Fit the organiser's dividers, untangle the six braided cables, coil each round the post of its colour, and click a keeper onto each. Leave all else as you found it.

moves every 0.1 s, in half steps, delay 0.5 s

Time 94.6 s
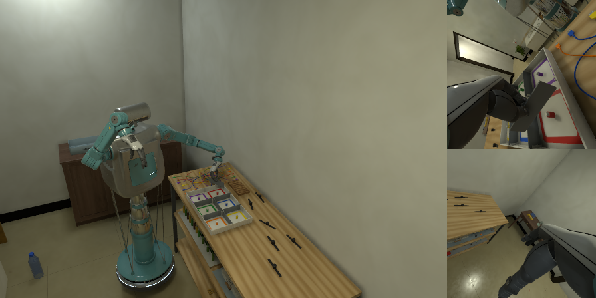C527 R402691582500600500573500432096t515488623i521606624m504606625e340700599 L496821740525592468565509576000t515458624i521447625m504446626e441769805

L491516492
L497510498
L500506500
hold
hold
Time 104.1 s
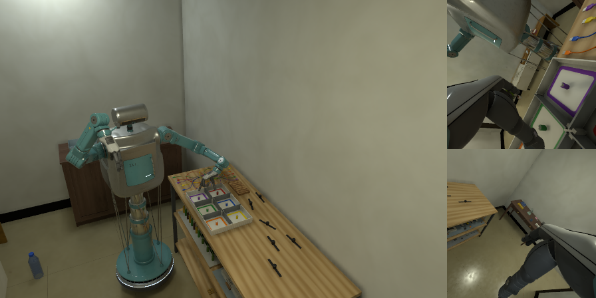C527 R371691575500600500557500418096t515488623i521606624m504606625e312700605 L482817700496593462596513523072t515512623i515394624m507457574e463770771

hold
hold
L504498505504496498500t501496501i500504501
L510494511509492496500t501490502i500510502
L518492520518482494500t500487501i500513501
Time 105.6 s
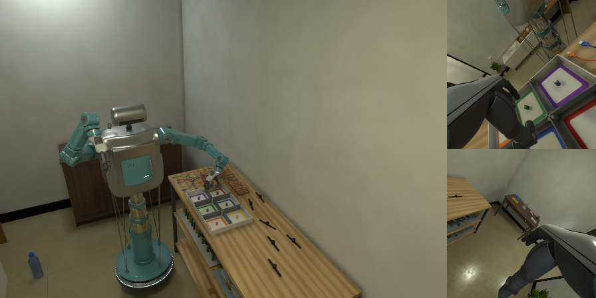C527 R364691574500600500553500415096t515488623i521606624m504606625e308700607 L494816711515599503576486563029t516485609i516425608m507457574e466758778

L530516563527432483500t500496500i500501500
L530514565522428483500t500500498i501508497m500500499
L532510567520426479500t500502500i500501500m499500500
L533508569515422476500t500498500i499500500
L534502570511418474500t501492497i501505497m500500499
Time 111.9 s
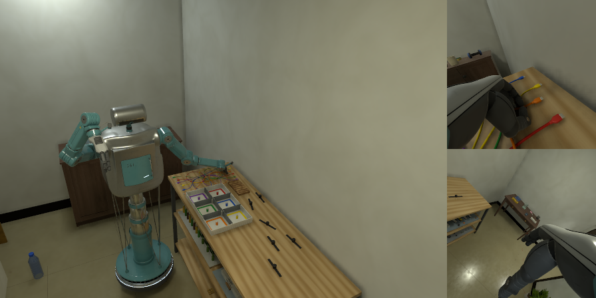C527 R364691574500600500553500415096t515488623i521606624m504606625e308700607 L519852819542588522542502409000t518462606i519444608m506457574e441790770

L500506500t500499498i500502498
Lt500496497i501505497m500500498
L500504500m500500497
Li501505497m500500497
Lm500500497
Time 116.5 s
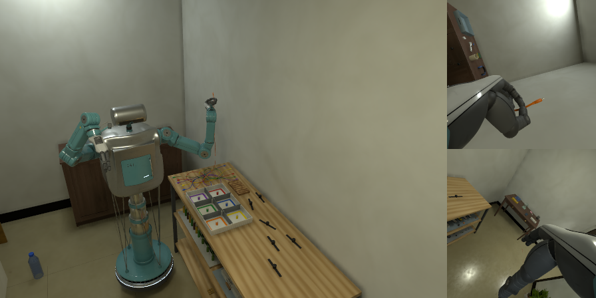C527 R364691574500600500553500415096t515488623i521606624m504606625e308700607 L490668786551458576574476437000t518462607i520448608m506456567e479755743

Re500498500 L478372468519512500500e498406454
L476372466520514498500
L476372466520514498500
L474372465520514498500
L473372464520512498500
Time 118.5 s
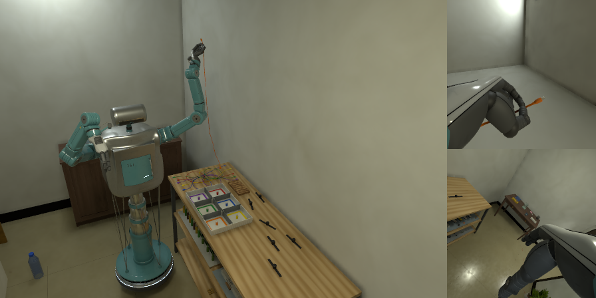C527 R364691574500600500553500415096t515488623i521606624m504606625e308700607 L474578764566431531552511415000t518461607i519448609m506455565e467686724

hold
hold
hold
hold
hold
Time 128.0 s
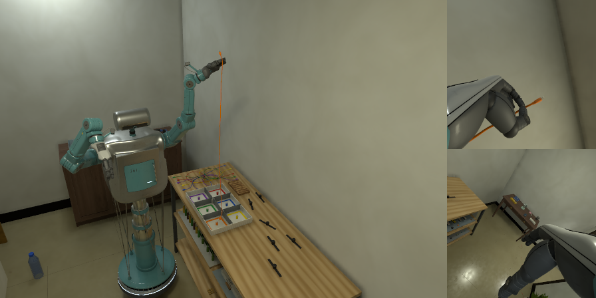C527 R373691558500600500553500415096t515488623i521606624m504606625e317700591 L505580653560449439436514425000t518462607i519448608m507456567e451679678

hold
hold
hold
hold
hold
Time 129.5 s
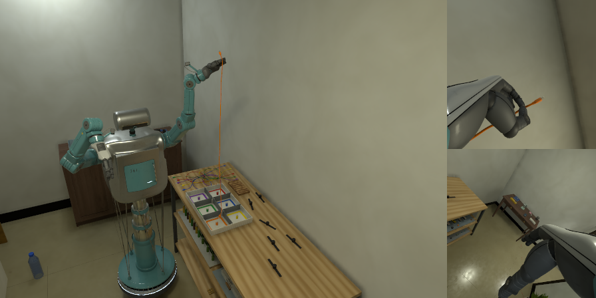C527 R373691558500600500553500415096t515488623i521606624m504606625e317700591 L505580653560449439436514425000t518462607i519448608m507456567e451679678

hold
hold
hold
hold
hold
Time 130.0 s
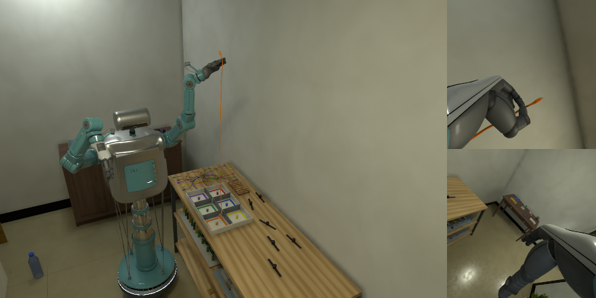C527 R373691558500600500553500415096t515488623i521606624m504606625e317700591 L505580653560449439436514425000t518462607i519448608m507456567e451679678

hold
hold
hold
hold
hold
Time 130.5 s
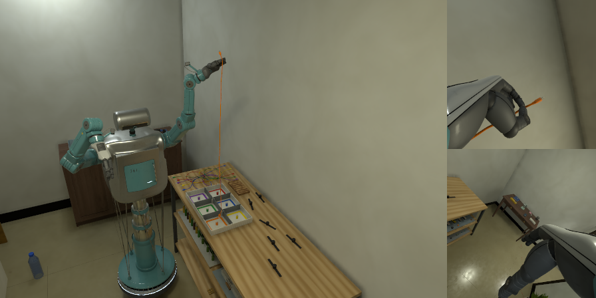C527 R373691558500600500553500415096t515488623i521606624m504606625e317700591 L505580653560449439436514425000t518462607i519448608m507456567e451679678

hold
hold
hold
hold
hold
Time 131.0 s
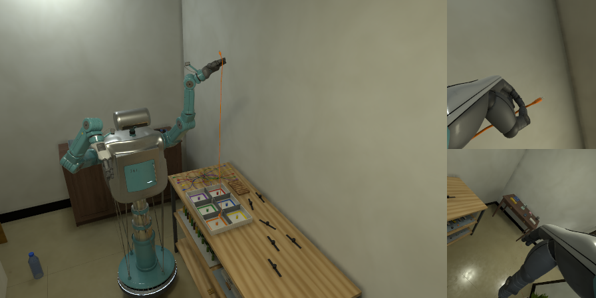C527 R373691558500600500553500415096t515488623i521606624m504606625e317700591 L505580653560449439436514425000t518462607i519448608m507456567e451679678

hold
L496500502
L492500505
L491502506
L488502509e508508498
L488502509
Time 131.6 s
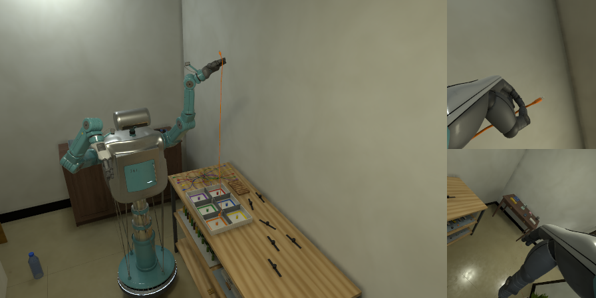C527 R373691558500600500553500415096t515488623i521606624m504606625e317700591 L505580653560449439436514425000t518462607i519448608m507456567e451679678

L487500510
L485500509
L485500509
L486502508
L488502509
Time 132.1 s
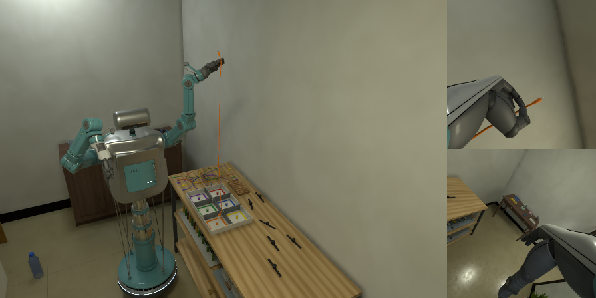C527 R373691558500600500553500415096t515488623i521606624m504606625e317699591 L502580654560449439436514425000t518462607i519448608m507456567e452680677

L488500509
L487500510
L485500509
L485500509
L486500508
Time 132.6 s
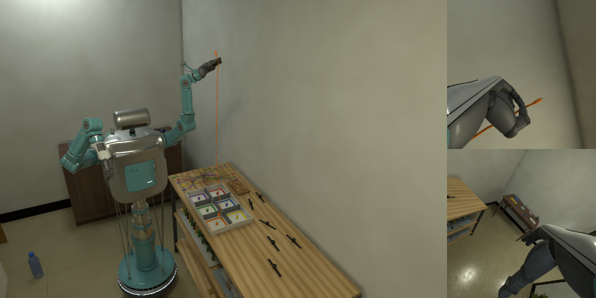C527 R373691558500600500553500415096t515488623i521606624m504606625e317700590 L499580657560449439436515425000t518462607i519448608m507456567e452681676

L488502509e505502503
L488502509e510502506
L487500510e509500508
L488498509e507500507
L490500505e506500506
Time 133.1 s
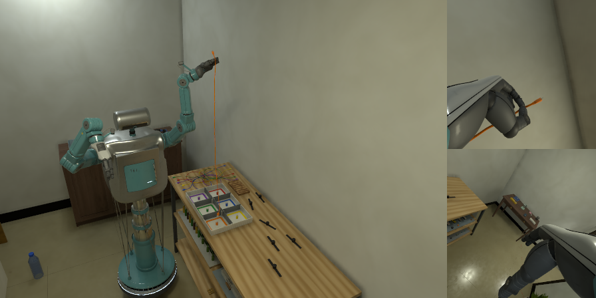C527 R373691558500600500553500415096t515488623i521606624m504606625e317700591 L495581659560449439436515425000t518462607i519448608m507456567e452682675

hold
hold
hold
hold
hold
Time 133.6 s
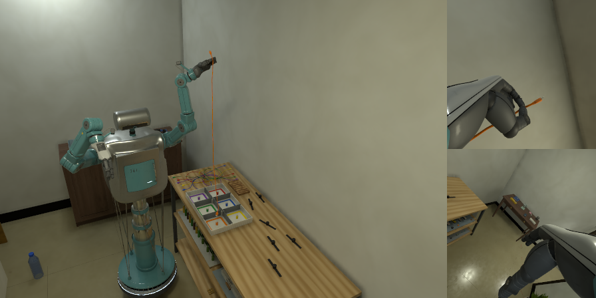C527 R373691558500600500553500415096t515488623i521606624m504606625e317700591 L492581661560449439436514425000t518462607i519448608m507456567e453682677

L499510502
L499524502e522522495
L502536501
L503540499
L504534498
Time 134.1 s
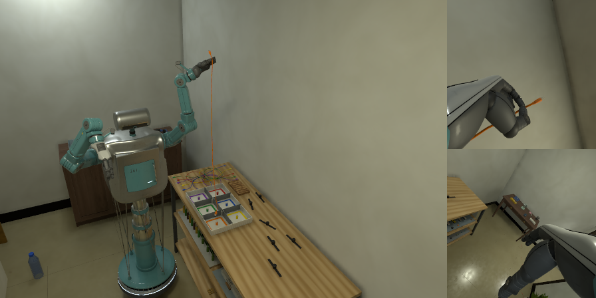C527 R373691558500600500553500415096t515488623i521606624m504606625e317700591 L492581661560449439436515425000t518462607i519448608m507456567e454682677

L504526498498502499500
L507522497497504498500
L511520497495504497500
L515518498492506498500
L518520502492506498500
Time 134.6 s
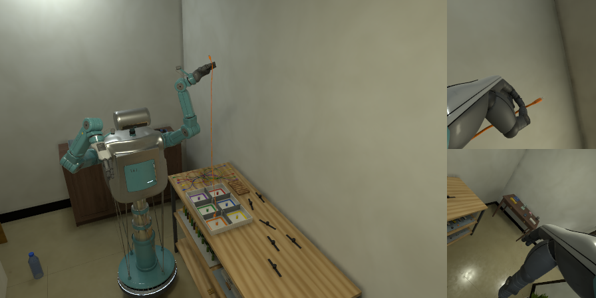C527 R373691558500600500553500415096t515488623i521606624m504606625e317700590 L492589661560449439436515425000t518462607i519448608m507456567e459690674

L516520508491506495500
L516518517491506495500
L522514530491506495500
L529512541491506495500
L545510549493504493500e536524525
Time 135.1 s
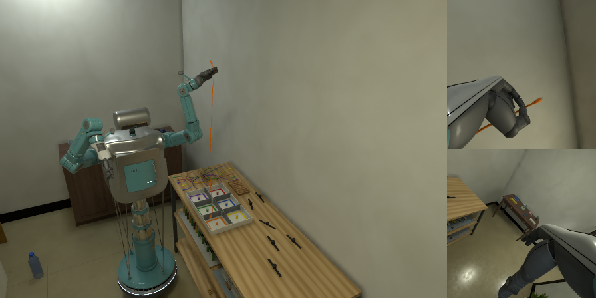C527 R373691558500600500553500415096t515488623i521606624m504606625e317700590 L494593661557445439433513427000t518462607i519448608m507456567e462695673

L564510549493504493500e541524532
L582510543493502493500e544528539
L593514532494502494500e539528536
L592518522497504493500
L584524516497506493500
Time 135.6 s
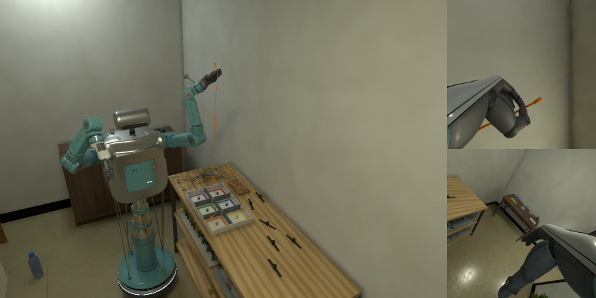C527 R373691558500600500553500415096t515488623i521606624m504606625e317700590 L501598669550437440430511430000t518462607i519448608m507456567e469703675

L571530518496506495500
L559534518497508498500
L548540518498512499500
L543544510499514502500
L547548492500518504500e519540523
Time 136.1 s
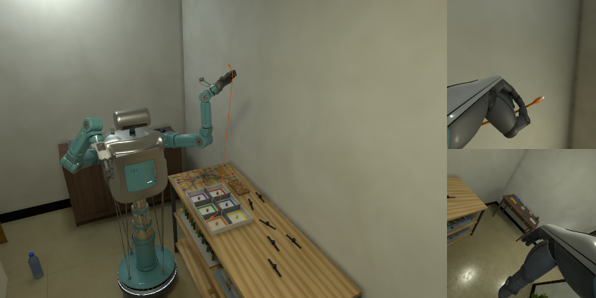C527 R373691558500600500553500415096t515488623i521606624m504606625e317700591 L521601677544432442428512431000t518462607i519448608m507456567e478709683

L551552466500524507500e515536521
L556556429502528508500
L554556397502532508500
L538558361504538509500
L517558339505542510500
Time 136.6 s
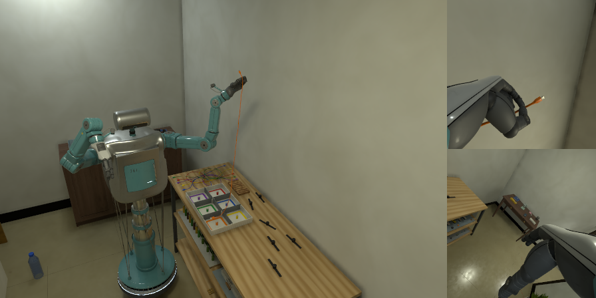C527 R373691558500600500553500415096t515488623i521606624m504606625e317700590 L535611681538430439422511439000t518462607i519448608m507456567e483718689

L486556325508548510500
L454554326510552506500e485510474
L418550335512558503500
L390550350514562499500i501504498
L358548375513568494500t500496498
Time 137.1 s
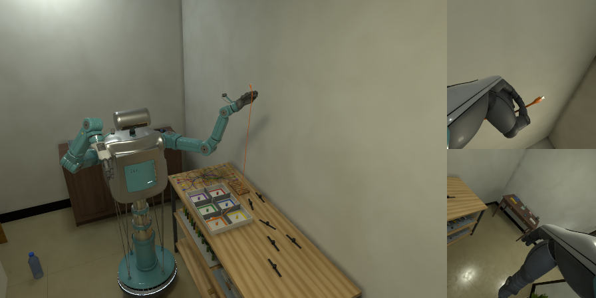C527 R373691558500600500553500415096t515488623i521606624m504606625e317700591 L547625656523434429407506464000t518462607i519448608m507456567e484725689

L333544402512572488500m500500499
L311544440509576485500i501505497m500500498e505542510
L299544480507578481500e505550515
L298546531504576479500
L302544573500574477500m500499499
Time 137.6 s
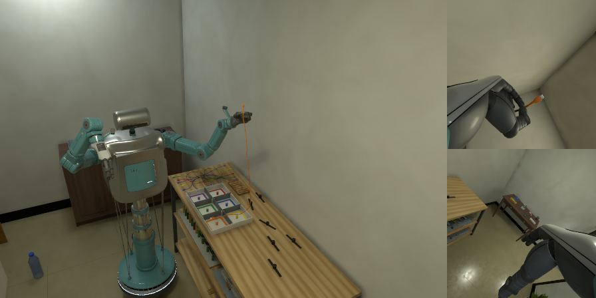C527 R373691558500600500553500415096t515488623i521606624m504606625e317700590 L528639613487441420401503514000t518462607i519448608m507456567e480728681

L322546621497568475500
L350546659493562472500
L394548691492550474500
L434548706491540473500
L474544695492526471500
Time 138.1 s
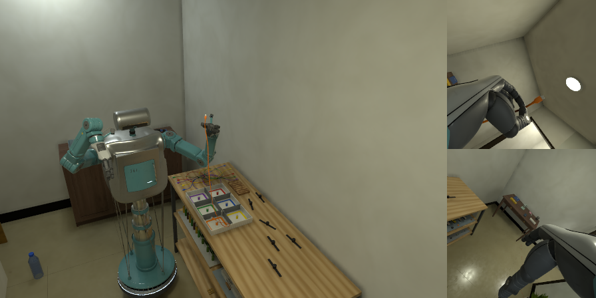C527 R373691558500600500553500415096t515488623i521606624m504606625e317700591 L477651606433451444431512571000t518462607i520449608m507456566e479741682

L503536666493512472500
L516526620497498475500
L515516575498490477500e512496538
L509508536499492486500
L503504511500496493500
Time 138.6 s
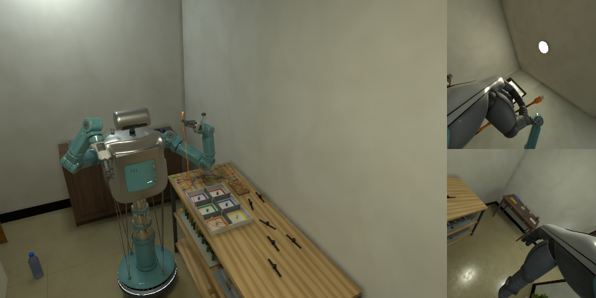C527 R373691558500600500553500415096t515488623i521606624m504606625e317700591 L447663651408466482472526592000t518462607i520449608m507455565e482757697

Li500503498
L500500500t500497498m500501501
Lm500501502
hold
Lm500500502
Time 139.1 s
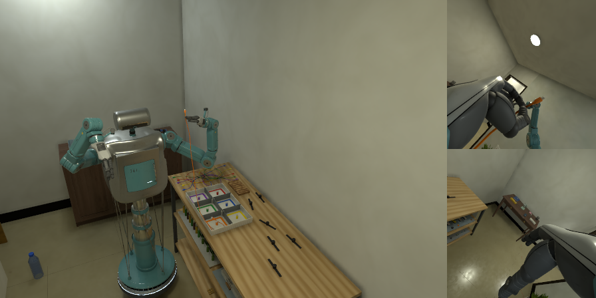C527 R373691558500600500553500415096t515488623i521606624m504606625e317700591 L450669673404481480474532591000t518462607i520449608m507455565e485760711

hold
hold
hold
hold
hold
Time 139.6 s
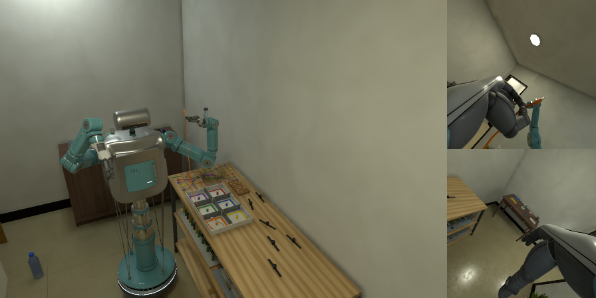C527 R373691558500600500553500415096t515488623i521606624m504606625e317700591 L450669673404482479474533591000t518462607i519449608m507456567e485760711

hold
hold
hold
hold
hold
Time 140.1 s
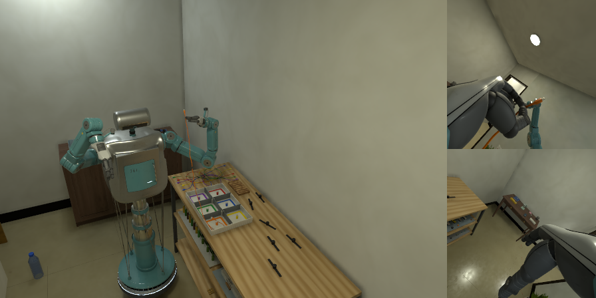C527 R373691558500600500553500415096t515488623i521606624m504606625e317700591 L450669673404482479474533591000t518462607i519449608m507456568e485760711

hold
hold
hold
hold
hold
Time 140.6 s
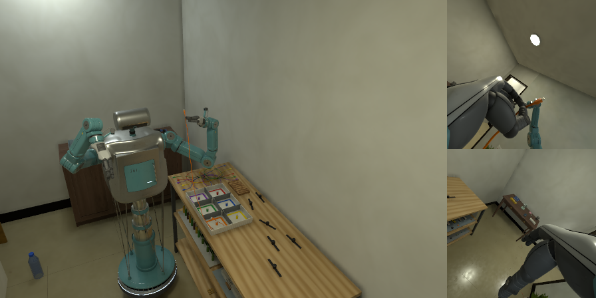C527 R373691558500600500553500415096t515488623i521606624m504606625e317700591 L450669673404482479474533591000t518462607i519449608m507456568e485760711

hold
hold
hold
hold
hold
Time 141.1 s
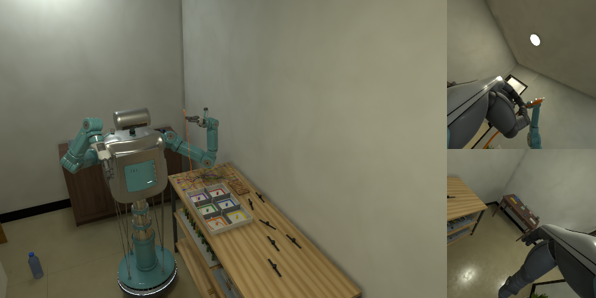C527 R373691558500600500553500415096t515488623i521606624m504606625e317700591 L450669673404482479474533591000t518462607i519449608m507456568e485760711

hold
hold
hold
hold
L509504520502486497500
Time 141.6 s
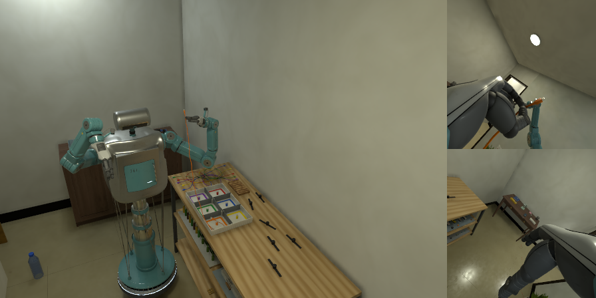C527 R373691558500600500553500415096t515488623i521606624m504606625e317700591 L450669673404482479474533591000t518462607i519449608m507456568e485760711

L525508543505472491500
L556518581509462494500
L588528608510458499500
L634536618511456509500e493514569
L673542609510456518500e493508554
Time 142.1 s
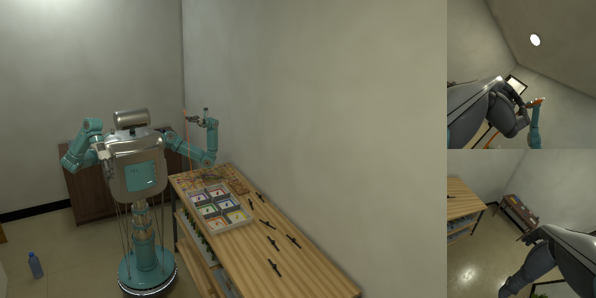C527 R373692558500600500553500415096t515488623i521606624m504606625e317700591 L451669674404482476472532590000t518462607i519449608m507456568e485760713

L703546575508458529500t500496498
L716548534506460536500i501504498
L719550480503464544500m500500499
L712550433497466550500t500495498m500500498
L694552382494470552500
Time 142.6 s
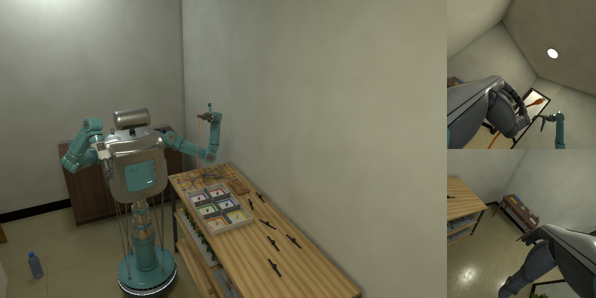C527 R373691558500600500553500415096t515488623i521606624m504606625e317700591 L478677699421482442439523576000t518462607i519449608m507456568e485761731

L669552343491476553500i500504497m500500498
L630552308487484551500
L588552284485492547500
L536550266488502539500
L490548261490510531500
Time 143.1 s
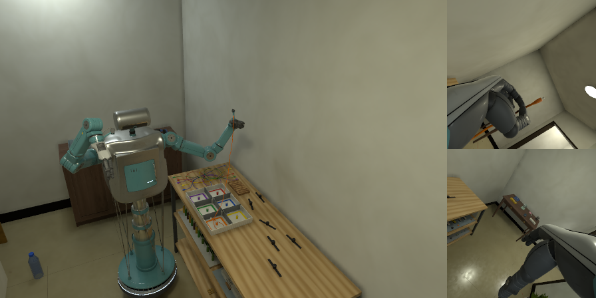C527 R373691558500600500553500415096t515488623i521606624m504606625e317700590 L533688692453458423416494554000t518462607i520449608m507456566e485760732

L437546271493522519500i501505497
L390546289495532509500
L347548321495540497500
L318548357493546489500
L297548406491548480500
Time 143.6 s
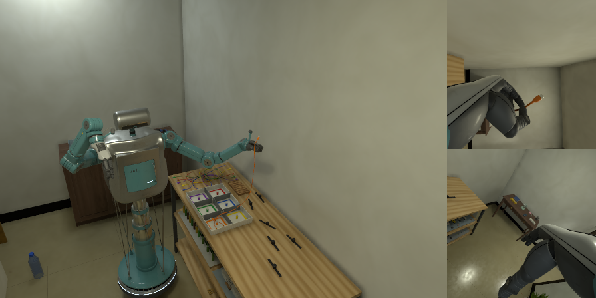C527 R373691558500600500553500415096t515488623i521606624m504606625e317700591 L553700639475436428422469554000t518461607i519448608m507456565e484759703

L287544453490548475500e436574489
L283546505487546471500e446590530
L288548551483544471500e452596562
L305548599479536473500e445600586
L328548638480526476500
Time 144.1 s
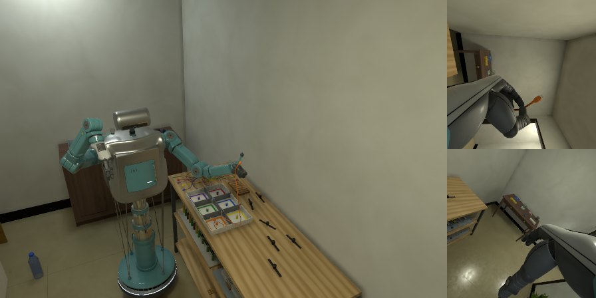C527 R373691558500600500553500415096t515488623i521606624m504606625e317700591 L514712597449434445445476580000t518461607i519448608m507456565e468766681

L370546676480512479500
L414542701483500482500
L471540712486486484500
L517540710488476488500
L558540695493468493500e437502649
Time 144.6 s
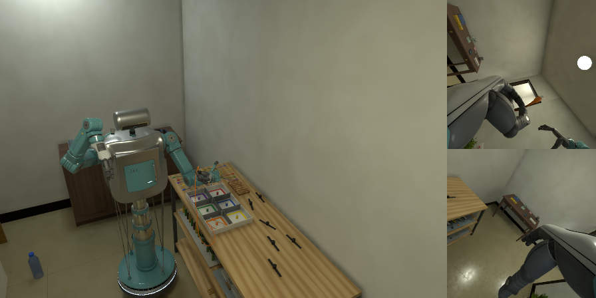C527 R373691558500600500553500415096t515488623i521606624m504606625e317700591 L466723610423442472469496595000t518461607i519448608m507456565e456785692

L589540679496462495500e448490618
L617544657497456498500e469486577
L640550635499452502500e491490534
L662554607501450506500e523492509
L679554579504448509500
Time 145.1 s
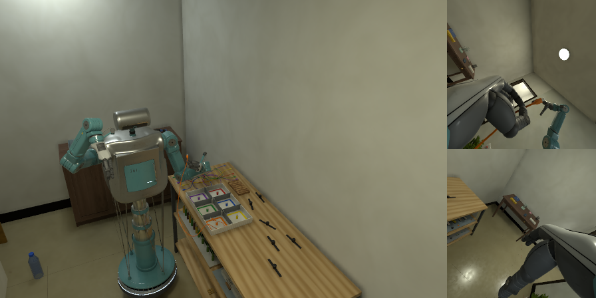C527 R373691558500600500553500415096t515488623i521606624m504606625e317700591 L456735665420450466456511589000t518461607i519448608m507456565e432802738

L692554536504450512500
L696552491507454516500
L689552438506458520500
L672550397507462523500
L641548359509466524500
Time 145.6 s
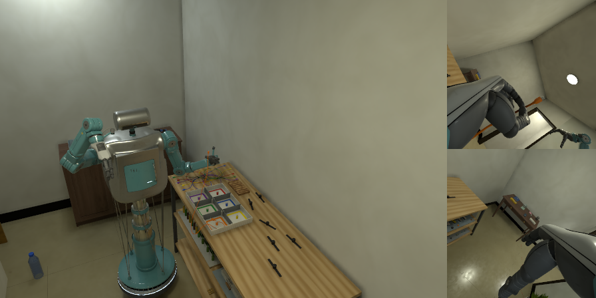C527 R373691558500600500553500415096t515488623i521606624m504606625e317700591 L488747694440449439425509566000t518461607i519448608m507456565e430800748

L610546333508470526500
L569546315508478526500
L535544310508484526500
L501540327509492524500
L479532355510498522500e490494440
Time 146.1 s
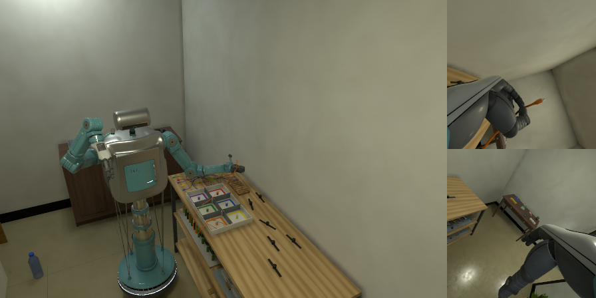C527 R373691558500600500553500415096t515488623i521606624m504606625e317700591 L535761683474446420407493535000t517461607i519448608m507456565e451795737

L472524401509506520500
L477516441509510515500
L490506475506508509500
L497502493502504504500t501496498i501504498
Lt501497498i501503498m500500501
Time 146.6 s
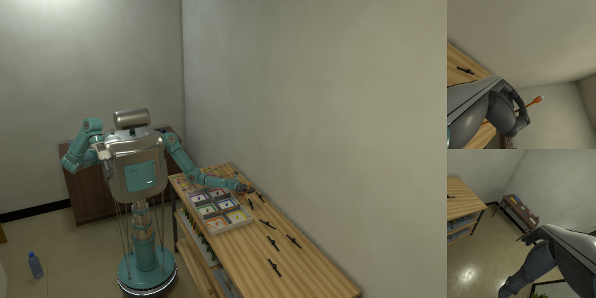C527 R373691558500600500553500415096t515488623i521606624m504606625e317700591 L548772638496448415407471522000t517461607i519448608m507456565e459791709

L500500500m500500502
Lt500497498
Lm500500502
hold
hold
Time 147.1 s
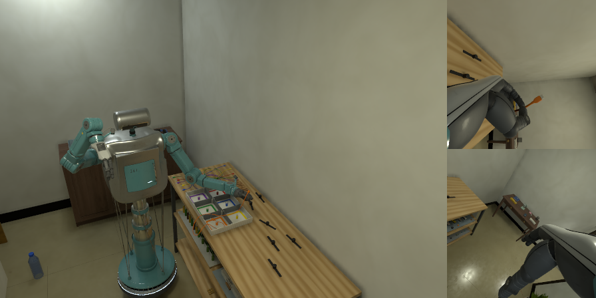C527 R373691558500600500553500415096t515488623i521606624m504606625e317700591 L544775627496451413411462525000t518462607i519448608m507456565e459790706

hold
hold
hold
L500498500
L499492506498502499500
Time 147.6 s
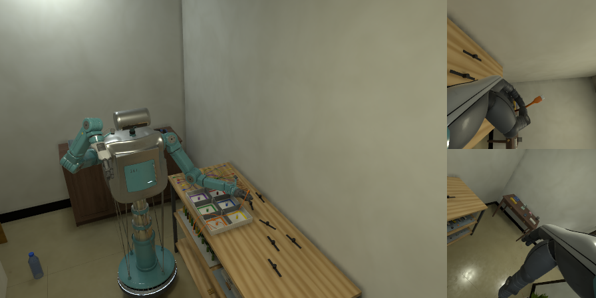C527 R373691558500600500553500415096t515488623i521606624m504606625e317700591 L544775627496451413411462525000t518462607i520449608m507456567e459790706

L497484512497504498500
L493470526493508496500
L489456538490512494500
L484442549486514492500
L482432557483516490500
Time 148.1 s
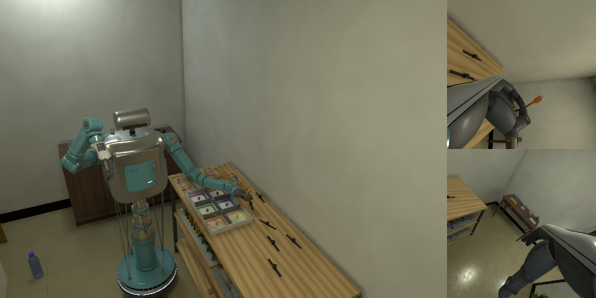C527 R373691558500600500553500415096t515488623i521606624m504606625e317700591 L544775627496451413411462526000t518462607i520449608m507456568e459790706

L481428561481518488500
L481426561481520488500
L481426561481520488500
L481424561481520486500
L481426561483520485500
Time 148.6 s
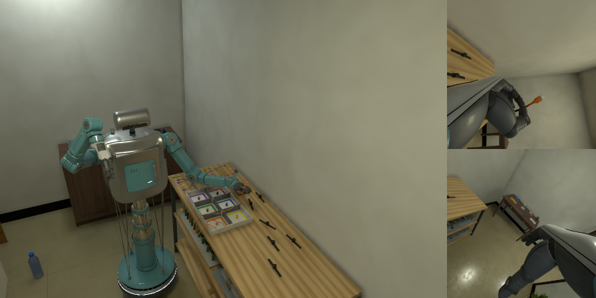C527 R373691558500600500553500415096t515488623i521606624m504606625e317700591 L540762638484443419412471538000t518462607i520449608m507456568e459791713

L481426561483518485500
L481426561484514483500
L481426561485512482500
L481426561488510481500
L481426561490508482500e522480525
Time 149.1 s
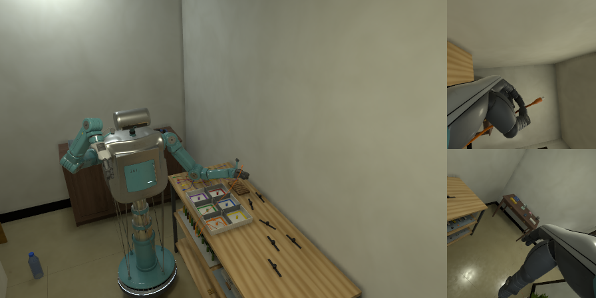C527 R373691558500600500553500415096t515488623i521606624m504606625e317700591 L535744653466435432418486555000t518462607i520449608m507456568e462790718

L481426561490504482500e521480527
L481426561492500483500
L481426561492496483500
L481426561493492484500
L481426561495490485500
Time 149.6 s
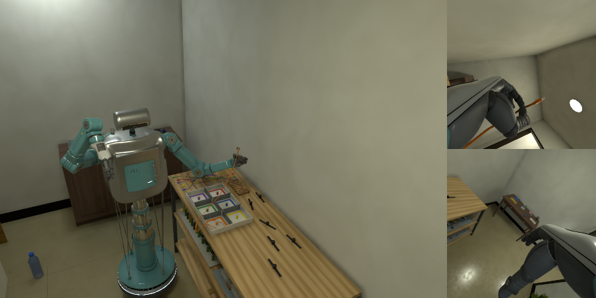C527 R373691558500600500553500415096t515488623i521606624m504606625e317700591 L529725669448435444424505564000t518462607i520449608m507456568e468786723

L481428561496486488500
L483436555495484490500
L486446545496482491500
L490462531499480494500
L493476519499480497500
